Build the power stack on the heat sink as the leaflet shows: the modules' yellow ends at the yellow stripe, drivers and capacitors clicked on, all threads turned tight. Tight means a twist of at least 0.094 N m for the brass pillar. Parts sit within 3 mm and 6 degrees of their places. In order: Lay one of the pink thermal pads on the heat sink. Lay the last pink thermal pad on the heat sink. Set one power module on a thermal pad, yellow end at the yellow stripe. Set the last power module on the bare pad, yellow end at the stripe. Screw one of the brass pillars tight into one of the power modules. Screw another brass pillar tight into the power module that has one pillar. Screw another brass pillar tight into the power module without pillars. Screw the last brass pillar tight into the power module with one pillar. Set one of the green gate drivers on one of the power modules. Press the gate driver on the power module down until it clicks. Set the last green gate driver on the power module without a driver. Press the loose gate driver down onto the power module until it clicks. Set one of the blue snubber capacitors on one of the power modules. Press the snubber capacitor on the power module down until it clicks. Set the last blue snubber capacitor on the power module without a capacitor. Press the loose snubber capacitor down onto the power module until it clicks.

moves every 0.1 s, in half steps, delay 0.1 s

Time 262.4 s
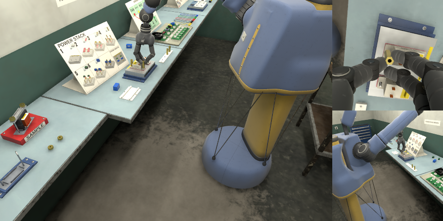C539 R467666572492600499402492519000t500488676i515515678m485504675e515534663

R503502496498528498500
R503502494497558495500e489520504
R503504494495582495500
R503502492497596495500
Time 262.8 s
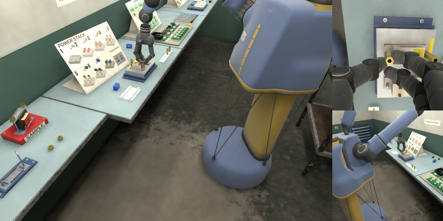C539 R467666571493600498410495543000t500488676i515514678m485504675e515535663

R501502492497604493500e482530501
R501502492497604493500e482530499
R499502494499602494500e482532499
R499502494499604494500
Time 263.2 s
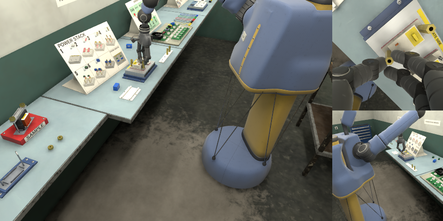C539 R467666570497600499462500592000t500488676i515514678m485504675e512540664

R497502493501604496500
R497502493500604498500e484530499
R497502493500604498500
R497502495500604498500
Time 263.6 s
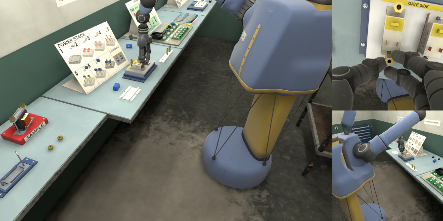C539 R467666569499600500533500594000t500488676i515514678m485504675e509546664

R495502495500604498500e486532502
R494502497502604500500
R494502497502604500500
R494502499500604500500e491530509
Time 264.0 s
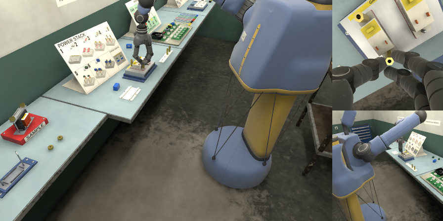C539 R466666568500600500588500547000t500488676i515514678m485504675e506551665

R494502499500604500500
R496502501502604500500
R496502501502604500500e491528507
R496502501500602500500
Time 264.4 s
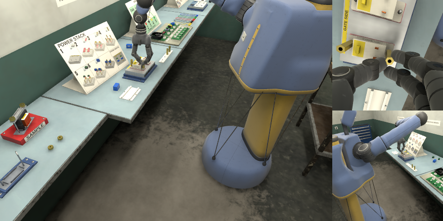C539 R465666568500600500599500484000t500488676i515515678m485504675e505556666

R497502504500602500500
R497502504500598500500e494526511
R497502504502596500500e502496502
R500502502502594502500e506484501
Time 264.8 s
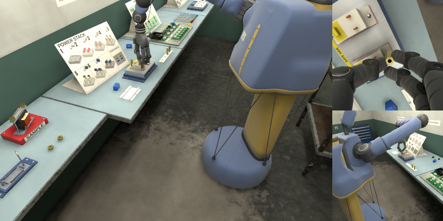C539 R464666569501600500557499418000t500488676i515515678m485504675e504561668

R499502504502592502500
R501502504500592500500
R501502504500592500500e496524512
R501502504500592500500e501502504
